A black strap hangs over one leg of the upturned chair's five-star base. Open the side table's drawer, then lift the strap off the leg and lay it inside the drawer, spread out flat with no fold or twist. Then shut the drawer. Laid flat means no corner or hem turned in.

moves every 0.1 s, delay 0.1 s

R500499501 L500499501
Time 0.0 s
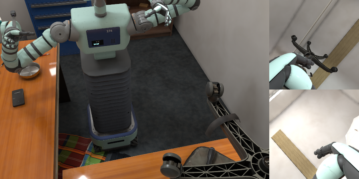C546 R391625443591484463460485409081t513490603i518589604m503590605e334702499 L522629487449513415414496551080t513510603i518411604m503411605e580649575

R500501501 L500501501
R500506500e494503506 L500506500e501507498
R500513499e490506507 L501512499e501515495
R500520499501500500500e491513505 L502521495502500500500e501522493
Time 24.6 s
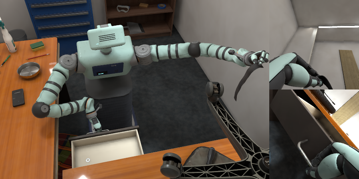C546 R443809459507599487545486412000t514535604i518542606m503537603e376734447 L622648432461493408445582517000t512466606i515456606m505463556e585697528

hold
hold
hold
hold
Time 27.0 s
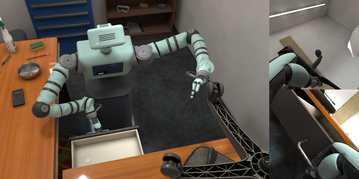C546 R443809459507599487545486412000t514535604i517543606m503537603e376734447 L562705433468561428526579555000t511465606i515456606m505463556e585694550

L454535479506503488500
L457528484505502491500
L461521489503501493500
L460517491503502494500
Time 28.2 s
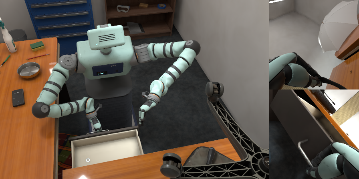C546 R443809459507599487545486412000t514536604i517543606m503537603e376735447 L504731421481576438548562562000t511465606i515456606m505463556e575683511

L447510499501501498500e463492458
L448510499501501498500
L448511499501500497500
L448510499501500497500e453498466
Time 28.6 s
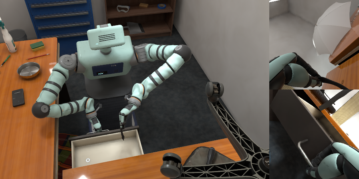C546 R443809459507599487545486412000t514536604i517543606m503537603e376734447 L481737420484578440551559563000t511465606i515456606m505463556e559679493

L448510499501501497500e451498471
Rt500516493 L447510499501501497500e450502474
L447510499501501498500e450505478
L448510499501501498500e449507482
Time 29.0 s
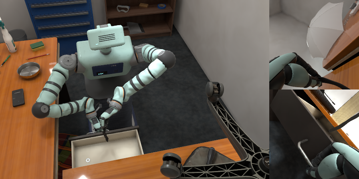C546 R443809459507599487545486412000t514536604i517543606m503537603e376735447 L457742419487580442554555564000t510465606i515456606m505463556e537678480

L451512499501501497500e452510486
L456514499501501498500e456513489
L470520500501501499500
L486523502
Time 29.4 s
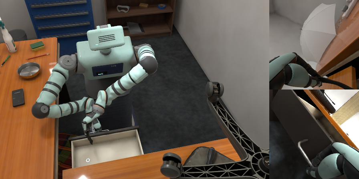C546 R443809459507599487545486412000t514536604i517543606m503537603e376735447 L437750418490582444557551564000t510465606i515456606m505463556e515681474

Rt499515493 L502526504500500500500
L514526504e509521492
L522524506e516518494
L528520508e522516496
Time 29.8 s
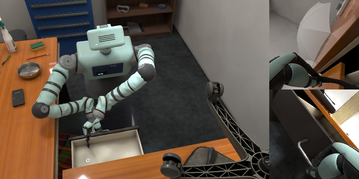C546 R443809459507599487545486412000t513536604i517543606m503537603e376735447 L438762419490582444557551564000t511465606i515456606m505463556e513690470

L531519508e525516497
L530519508e525514499
L530520508e523517499
L528520508e523517500
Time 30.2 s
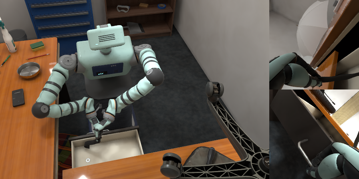C546 R443808459507599487545486412000t513536604i517543606m503537603e376735447 L452771422490582444557551564000t511465606i515456606m505463556e524697469

L527524508e522520500
L527523507e520518502
L525525507502500499500e517517502
L524525507504500498500e514513502
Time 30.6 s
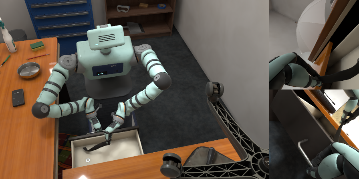C546 R443809459507599487545486412000t513536603i517543606m503537603e376735447 L464782426490582444557551564000t511465606i515456606m505463556e534704469

L521524505507501498500e510509502
L518523504509501498500
L517522504510501497500e510508503
L516521504512501496500e509507503
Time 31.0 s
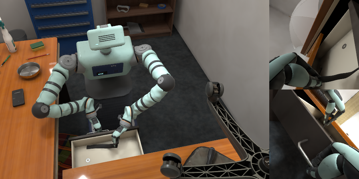C546 R443809459507599487545486412000t513536603i517543606m503537603e376735447 L473794428492588454560541569000t511465606i515456606m505463556e539709470

L515520503513501496500e503502501
L514520503513501496500e497499499
L513518502512501496500e494498498
L510514502510501497500e494499498
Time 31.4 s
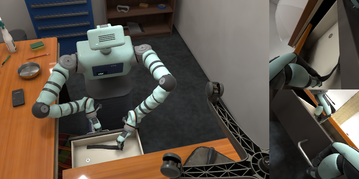C546 R443809459507599487545486412000t513536603i517543606m503537603e376735447 L480804429497596472563524574000t511465606i515456606m505463556e541710471

L506508502506501498500
hold
hold
hold
hold
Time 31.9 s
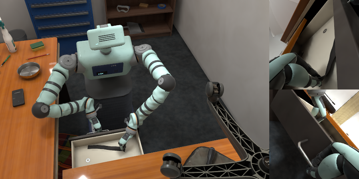C546 R443809459507599487545486412000t513536603i517543606m503537603e376734447 L482808430499598479564517575000t511465606i515456606m505463556e540709471

hold
L501499501
L502499500
hold
L500498501
hold
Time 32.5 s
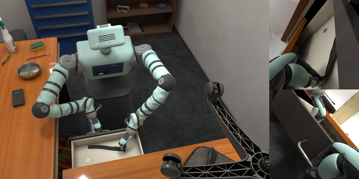C546 R443809459507599487545486412000t513536603i517543606m503537603e376734447 L482808430499598479564517575000t511465606i515456606m505463556e540709471

hold
Lt502494498i500506498m500500501
Lt502503499i499498499m500500504
Lt502509499i497489500m500500505
Lt503510499i498489499m500500505
Lt502510499i499489500
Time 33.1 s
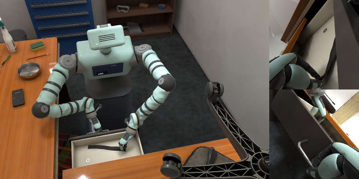C546 R443809459507599487545486412000t513536603i517543606m503537603e376734447 L482808430499598479564517575000t512469605i513452605m505463560e540709471

Lt501505500i500496500
Lt500502500m500500501
L500498501t500502500i500499500
L505493502t500506500i500494500
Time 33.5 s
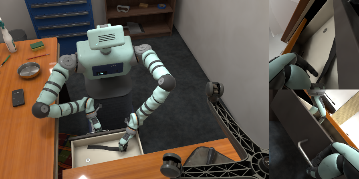C546 R443809459507599487545486412000t513536603i517543606m503537603e376734447 L482808430499598479564517575009t513476604i513445605m505463562e540709471

L511485503500499501500
L515479504
L517475505499498502500t500502500
L521468506498496504500e525481517
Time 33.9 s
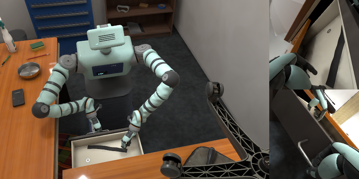C546 R443809459507599487545486412000t513536603i517543606m503537603e376734447 L488801431498598479563518576018t513482604i513439605m505463562e545705473

L526461506498494506500e536482526
L528458507498494507500
L528457507497494507500
L527458507497494507500
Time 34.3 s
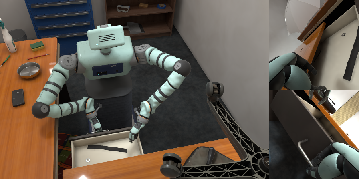C546 R443809459507599487545486412000t513536603i517543606m503537603e376735447 L499784434491596475554526580018t513482604i513439605m505463562e560696485

L526460506498494506500
L521467505499495505500
L515476504499496504500
L508486502
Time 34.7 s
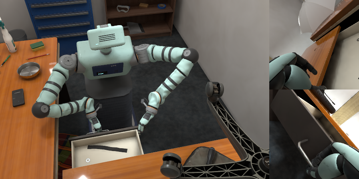C546 R443809459507599487545485412000t513536603i517543606m503537603e376735447 L509769436484594471545533583018t513482604i513439605m505463562e572689501

hold
L500498501
hold
R500497500
R501497493
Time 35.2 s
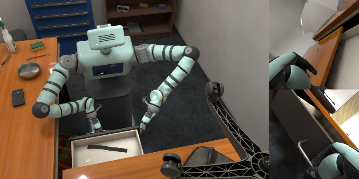C546 R443809459507599487545486412000t513536603i517543606m503537603e376735447 L510767436484594470544534583018t513482604i513439605m505463562e573688505

R503497484498500499500i500490496e503488497
R506498472497500498500t499516493e503484496
R508497462496500498500e502483496
R509497458496500498500e503484497
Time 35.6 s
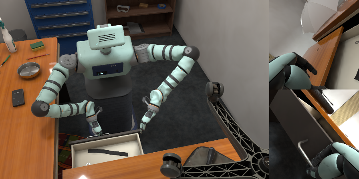C546 R446809448509598483545481413000t513536603i518542605m503537603e377729445 L510767436484594470544534583018t513482604i513439605m505463562e573688505

R509497457495500498500e504486497
R509497457495500498500t500516493e505489497
R509497457495499497500e506492497
R509497457495499497500e507494498
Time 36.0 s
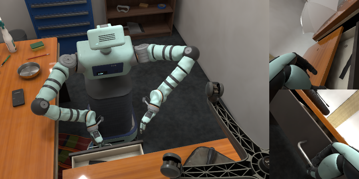C546 R450809429512597477544474414000t513536603i518542605m503537603e379725444 L510767436484594470544534583018t513482604i513439605m505463562e573688505

R509497457496500498500e509497498
R508497463496500498500e509499498
R507497470496500498500t500514494e508501498
R505497477t500511496i499492497m500500501e507501498
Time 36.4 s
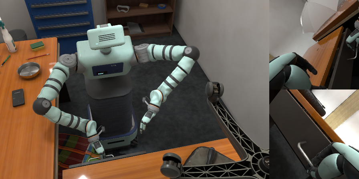C546 R453809414515595472544469416000t513536603i518542605m503537603e382724444 L510767436484594470544534583018t513482604i513439605m505463562e573688505

R503497483498500499500t500513495i498491497e506501498
R503497489t500515494i498490496m501499500
R502497492t500516493
R501497494t501517493m500498499
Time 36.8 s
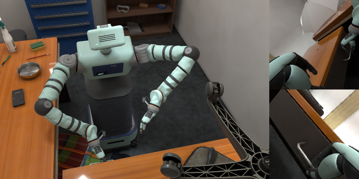C546 R455809407516594470543466416000t513535604i517542605m504537603e384724443 L510767436484594470544534583018t513482604i513439605m505463562e573688505

R501497495
R501498496
R501498497
R501497497
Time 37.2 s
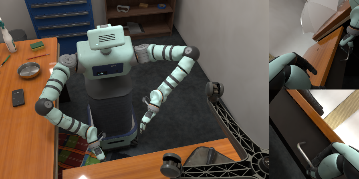C546 R456809405516594470543466416000t512535604i517542605m503536603e385724443 L510767436484594470544534583018t513482604i513439605m505463562e573688505

R501497496
hold
hold
Rt501518492
hold
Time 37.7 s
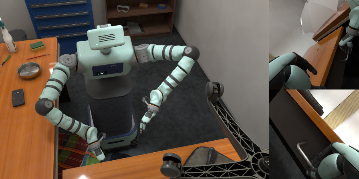C546 R456809404516594470543466416000t512535604i517541605m503536603e385724443 L510767436484594470544534583018t513482604i513439605m505463562e573688505

Rt501516493i500493497
R500497499t500507498i500497499
R499497500t500499500i500501500m500501500
R499498502t500499500
R499498503t500499499i500502500m500503500
R498491506t499499500i500504501m499504501
R496482509t499496500i500506501m499506501
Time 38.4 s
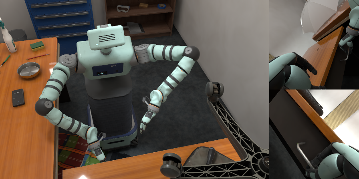C546 R456808404516594470543466416000t513532604i517542605m503537603e384723443 L510767436484594470544534583018t513482604i513439605m505463562e573688505

R495476513t500490500i500514500m499512501e493483501
R495472516t500494500i500510499m500510501e492480502
R494472518t500496500i500508498m501509501e490481503
R493471520t500494500i500507499m501510501e488481504
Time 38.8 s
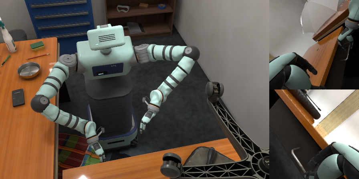C546 R454799409516594470543466417012t513524604i517551606m502547604e380717444 L510767436484594470544534583018t513482604i513439605m505463562e573688505

R492469523t500492500i500507500m501510500e485481506
R491466526t500494500e486478507
R492470524t500498500
R494479518
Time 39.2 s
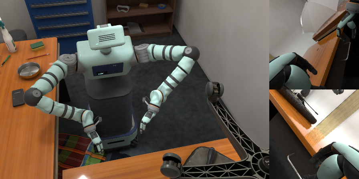C546 R450784420516594470543466417030t512517605i517560605m503559605e372706447 L510767436484594470544534583018t513482604i513439605m505463562e573688505

R497488510
hold
R500498501
hold
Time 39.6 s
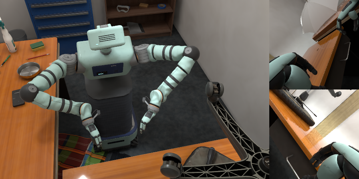C546 R449780423516594470543466417030t512518605i517560605m503560605e371704448 L510767436484594470544534583018t513482604i513439605m505463562e573688505

hold
hold
hold
hold
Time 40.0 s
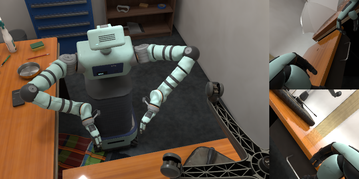C546 R449780423516594470543466416030t512518605i517560605m503560605e371704448 L510767436484594470544534583018t513482604i513439605m505463562e573688505

hold
hold
hold
hold
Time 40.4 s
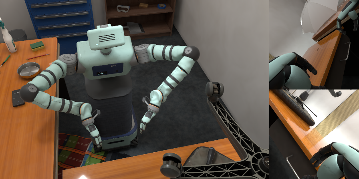C546 R449780423516594470543466416030t512518605i517560605m503560605e371704448 L510767436484594470544534583018t513482604i513439605m505463562e573688505

done
